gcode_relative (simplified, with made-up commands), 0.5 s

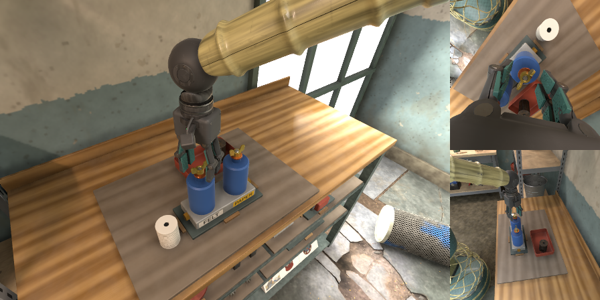R 644 178 197, 0 1 -100, 72 70 1, 56. Camera 247 271 593, 71 -27 -65, -35 -94 1

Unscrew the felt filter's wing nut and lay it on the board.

G91 G1 X-0.4 Y0.3 Z-0.4 A-0.1 B0.0 C34.5 S9.2
